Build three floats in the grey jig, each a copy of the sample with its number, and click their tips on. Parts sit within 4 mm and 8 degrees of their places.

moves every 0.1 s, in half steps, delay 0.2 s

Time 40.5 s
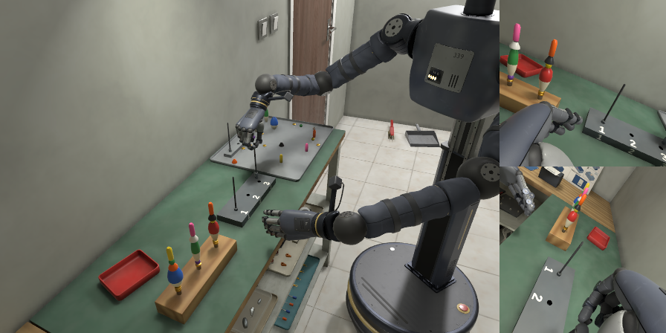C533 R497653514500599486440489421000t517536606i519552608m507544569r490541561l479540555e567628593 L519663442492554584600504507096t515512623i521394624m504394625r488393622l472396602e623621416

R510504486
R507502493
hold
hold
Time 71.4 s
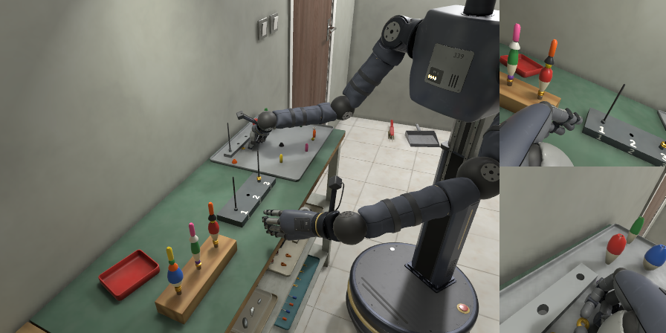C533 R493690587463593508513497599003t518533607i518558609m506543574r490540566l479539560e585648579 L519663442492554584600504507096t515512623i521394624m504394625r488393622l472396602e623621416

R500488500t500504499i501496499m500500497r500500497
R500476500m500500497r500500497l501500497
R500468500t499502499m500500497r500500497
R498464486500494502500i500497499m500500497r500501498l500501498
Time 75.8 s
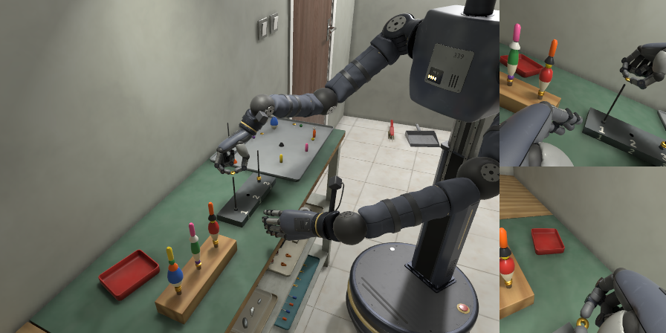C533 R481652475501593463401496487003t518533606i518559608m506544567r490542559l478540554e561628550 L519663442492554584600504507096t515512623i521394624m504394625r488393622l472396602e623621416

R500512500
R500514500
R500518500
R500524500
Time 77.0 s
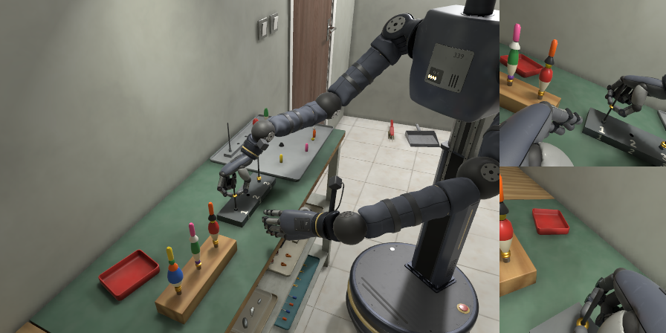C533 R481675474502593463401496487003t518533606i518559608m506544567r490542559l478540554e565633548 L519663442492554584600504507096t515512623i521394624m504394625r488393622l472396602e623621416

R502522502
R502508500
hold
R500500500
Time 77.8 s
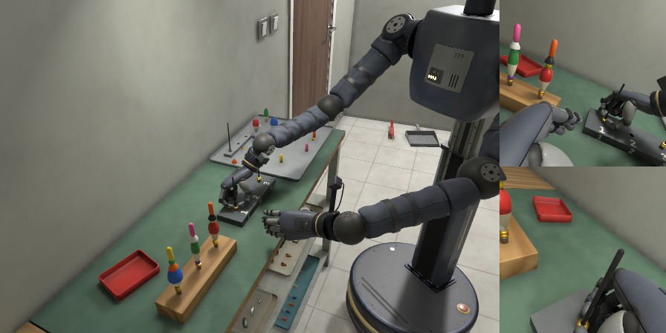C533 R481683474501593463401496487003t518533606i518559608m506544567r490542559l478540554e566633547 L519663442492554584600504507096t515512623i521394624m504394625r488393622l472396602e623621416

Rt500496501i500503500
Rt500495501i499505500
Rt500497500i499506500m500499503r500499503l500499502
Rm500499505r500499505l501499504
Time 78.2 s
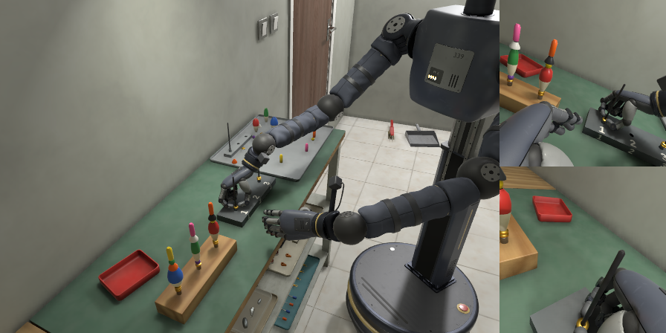C533 R481683474501593463401496487007t518530607i518561608m506544568r490542559l478540554e566633547 L519663442492554584600504507096t515512623i521394624m504394625r488393622l472396602e623621416

Rm500500505r500499505l501499504
R501490504r500500502
R500472510m500500502r500500502l500500502
R499454518
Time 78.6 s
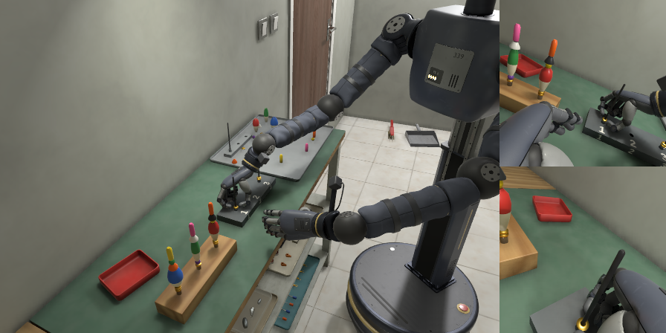C533 R481683474501593463401496487012t518528607i517566608m506544573r490540565l479539558e566633548 L519663442492554584600504507096t515512623i521394624m504394625r488393622l472396602e623621416

R498442525
R501434530
R508428535500502498500
R516424542
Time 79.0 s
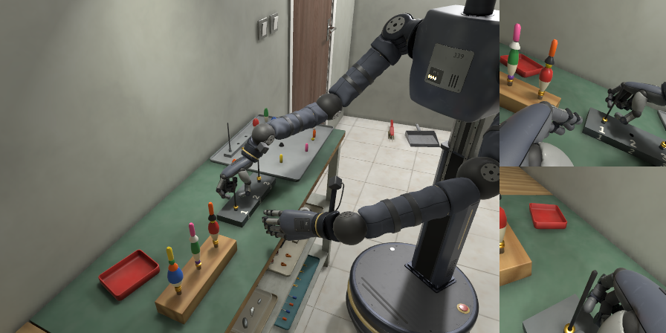C533 R480672479501593463401496487012t518528607i517566608m506543574r490540566l478539560e565634554 L519663442492554584600504507096t515512623i521394624m504394625r488393622l472396602e623621416

R519418547500502500500
R525420559500504500500
R531436572500504498500e504500568
R536456585500504498500
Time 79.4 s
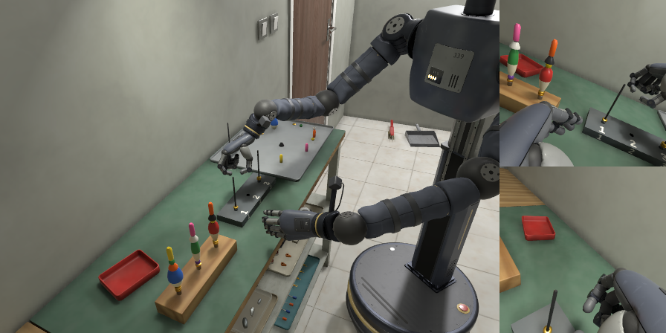C533 R484655489500593462401496489012t518528607i517566608m506543574r490540566l478539560e565634565 L519663442492554584600504507096t515512623i521394624m504394625r488393622l472396602e623621416

R537476593500504498500
R539494594500504500500
R540506596500504500500
R542514596500504498500
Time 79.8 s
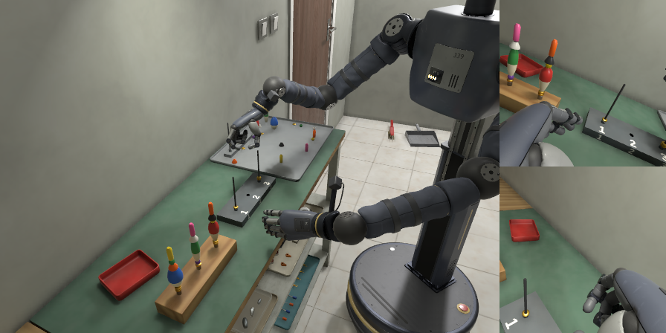C533 R492646508499593462400496493012t518528607i517566608m506543574r490540566l478539560e571636583 L519663442492554584600504507096t515512623i521394624m504394625r488393622l472396602e623621416

R539520594500504498500
R539524594500504498500
R539524594
R539522594502504500500
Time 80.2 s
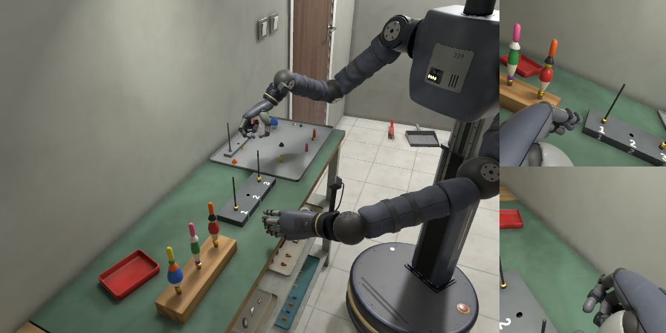C533 R501650529498593462400496497012t518528607i517566608m506543574r490540566l478539560e583636602 L519663442492554584600504507096t515512623i521394624m504394625r488393622l472396602e623621416

R539522594
R539524594500504500500
R539524594500504500500
R539522593500504498500
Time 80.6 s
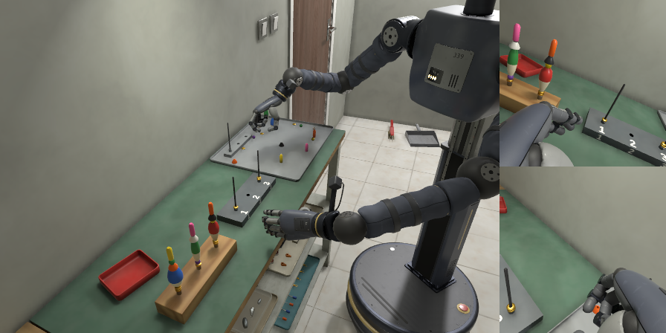C533 R510655550496593463400496499012t518528607i517566608m506543574r490540566l478539560e600633618 L519663442492554584600504507096t515512623i521394624m504394625r488393622l472396602e623621416

R539522593500504498500
R539524593500504500500
R539524594502504500500
R539524594502504500500
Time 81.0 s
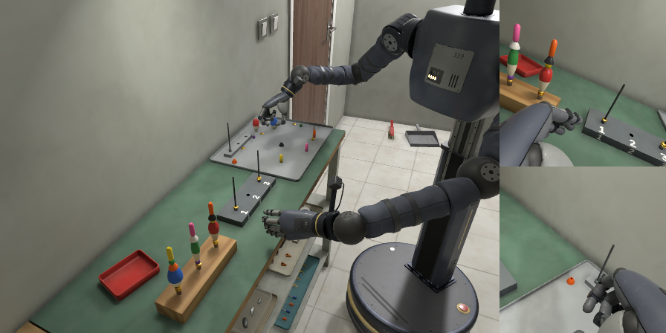C533 R518660571496592462400496503012t518528607i517566608m506543574r490540566l478539560e618629626 L519663442492554584600504507096t515512623i521394624m504394625r488393622l472396602e623621416

R539524593500504500500
R539524593500504498500
R539522594500506498500
R539522594
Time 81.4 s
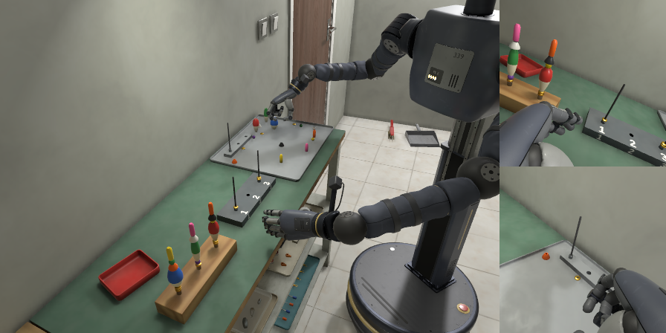C533 R527665592494592462400496506012t518528607i517566608m506543574r490540566l478539560e633625629 L519663442492554584600504507096t515512623i521394624m504394625r488393622l472396602e623621416

R541524592502504500500
R539524593502504500500
R539522594500504500500
R539528591500504500500
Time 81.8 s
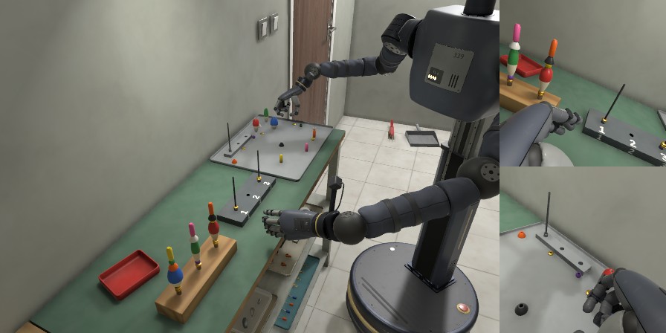C533 R536670613493593463400497509012t518528607i517566608m506543574r490540566l478539560e644622629 L519663442492554584600504507096t515512623i521394624m504394625r488393622l472396602e623621416

R537538583500504500500
R527544560500504500500
R513542528
R505532505
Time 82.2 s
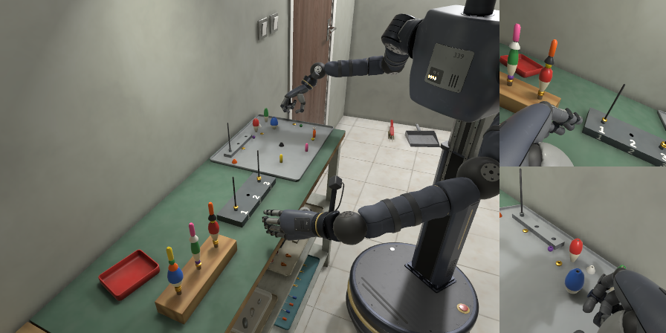C533 R544677633492592463401496512012t518528607i517566608m506543574r490540566l478539560e647623627 L519663442492554584600504507096t515512623i521394624m504394625r488393622l472396602e623621416

R502514498
hold
hold
R500500500
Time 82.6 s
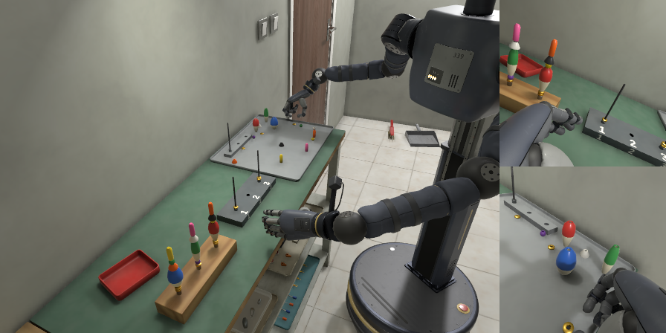C533 R545683634492593463401496513012t518528607i517566608m506543574r490540566l478539560e647625626 L519663442492554584600504507096t515512623i521394624m504394625r488393622l472396602e623621416

R498506498
R497516492
R496524489
R496528487
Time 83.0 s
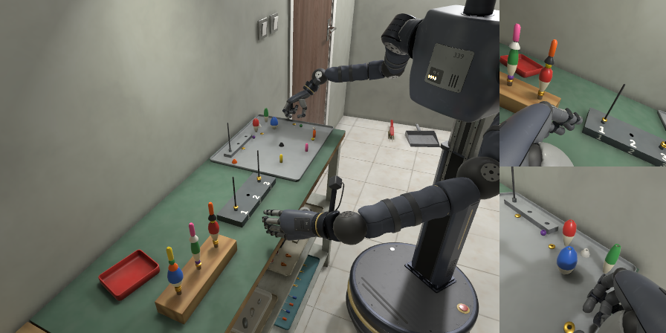C533 R545684633492593463401496513012t518528607i517566608m506543574r490540566l478539560e647626625 L519663442492554584600504507096t515512623i521394624m504394625r488393622l472396602e623621416

R498528488
R499522494
R500514498
hold
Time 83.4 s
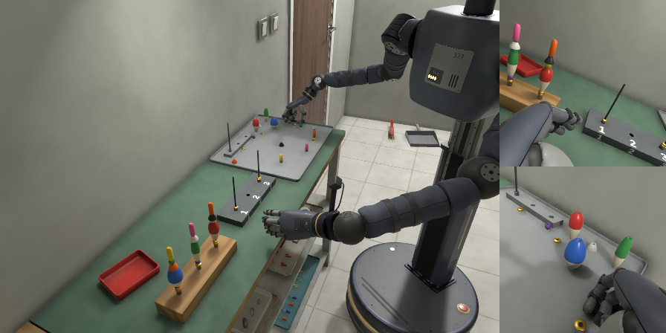C533 R544690631492593463401496513012t518528607i517566608m506543574r490540566l478539560e645629624 L519663442492554584600504507096t515512623i521394624m504394625r488393622l472396602e623621416

hold
hold
Rt500504500i501495500
Rt500505500i501494500
Ri501494500
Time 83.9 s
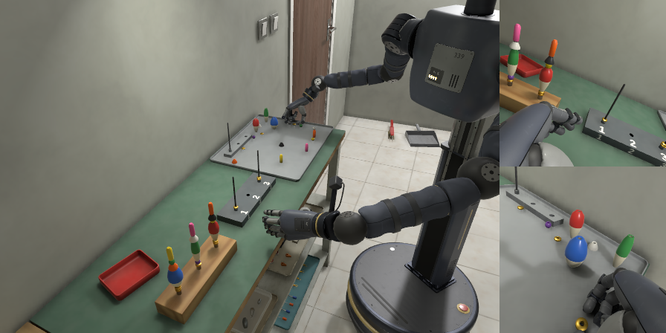C533 R544690631491593464401496513010t518529607i517565608m506543574r490540566l478539560e645629623 L519663442492554584600504507096t515512623i521394624m504394625r488393622l472396602e623621416

Ri501494500
Ri500494500
Ri500499499
Rt500500499i500498498l501500499
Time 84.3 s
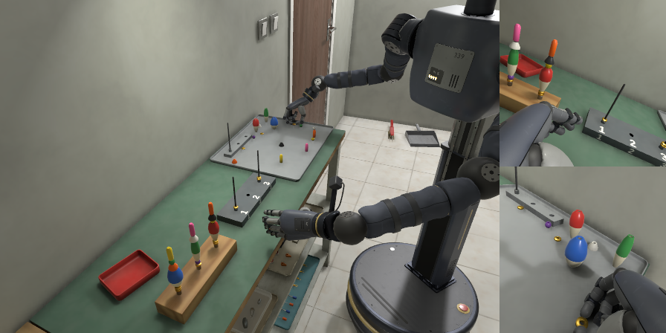C533 R544690631491593464401496513003t518533607i518558609m506543574r490540566l478539560e645629623 L519663442492554584600504507096t515512623i521394624m504394625r488393622l472396602e623621416

Rt500502498i501496497m500500497r500500497l501500497
R502504500
R502496500t500503498i501495498m500500497r500500497l501500497
R502486500m500500497r500500497l500500498
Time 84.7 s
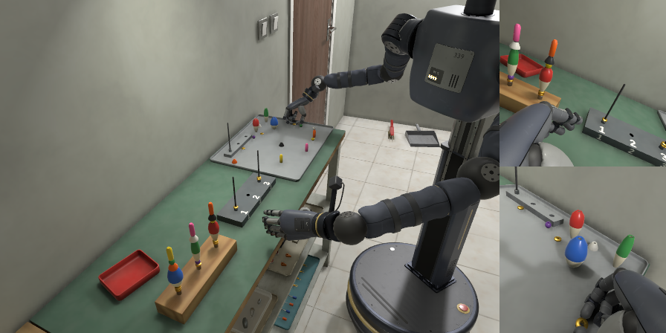C533 R544690631491593464401496513003t518532606i518558608m507543572r490540564l479539557e645629623 L519663442492554584600504507096t515512623i521394624m504394625r488393622l472396602e623621416

R500474500m500500497r500500497l500500498
R499466496t499501499i500496499m500500497l500501498
R492452479500498500500r500501498
R480442459500496500500r500501499
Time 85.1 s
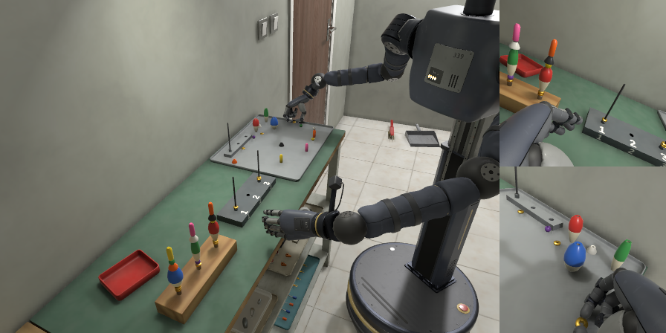C533 R544685631492593463401496513003t518533606i518558609m507544568r490540561l479540555e646627625 L519663442492554584600504507096t515512623i521394624m504394625r488393622l472396602e623621416

R470450434500492498500t500501499r500501500
R463464417500492498500
R457472410500492500500
R457476406498492502500
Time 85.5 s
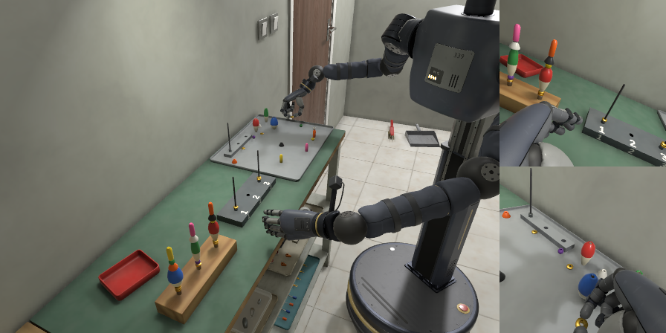C533 R538675617494593463400497508003t518533607i518558609m507543567r490541560l479540554e644624628 L519663442492554584600504507096t515512623i521394624m504394625r488393622l472396602e623621416

R457478406498492500500
R459478408500492500500
R459478408500492500500
R457478406500492500500
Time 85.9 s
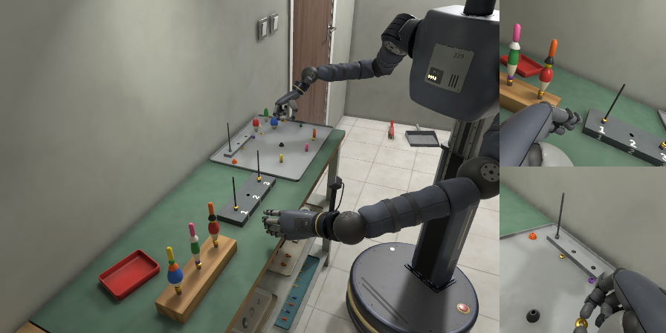C533 R529670597496593463400497502003t518533607i518558609m507543567r490541560l479540554e633626629 L519663442492554584600504507096t515512623i521394624m504394625r488393622l472396602e623621416

R457478406500492500500
R457478408500492500500
R459478408498492500500
R459478408498492502500
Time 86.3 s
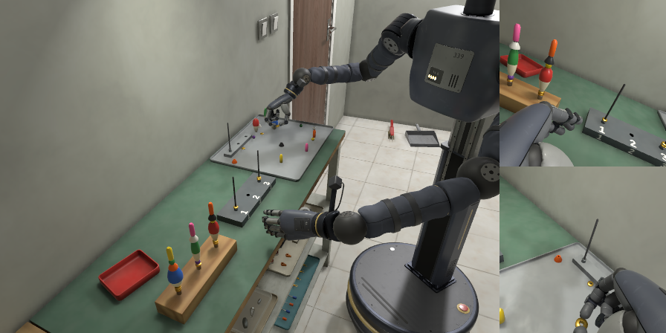C533 R519665576499593463400497496003t518533607i518558609m507543567r490541560l479540554e617628627 L519663442492554584600504507096t515512623i521394624m504394625r488393622l472396602e623621415

R459478406500492502500t500502499i501496497
R459478406500492500500i501495497
R457480408500494500500t499503498m500501499r500501499
R457478408498492500500m500501498r500501498l500501499
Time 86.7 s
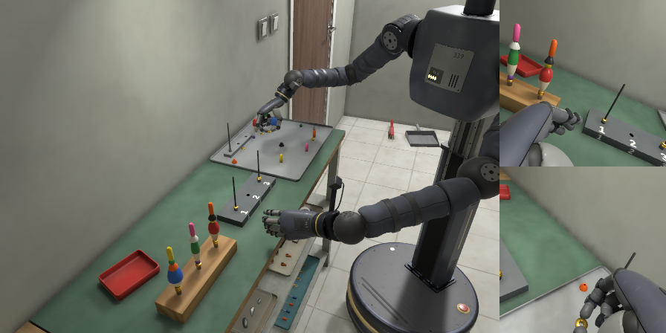C533 R510660555501593463401497490003t518533607i518558609m507543567r490541560l479540554e600631620 L519663442492554584600504507096t515512623i521394624m504394625r488393622l472396602e623621415

R459478408498492500500
R459478408500492502500t500503498l500501499
R459478406500492502500m500500499
R459478406500494500500
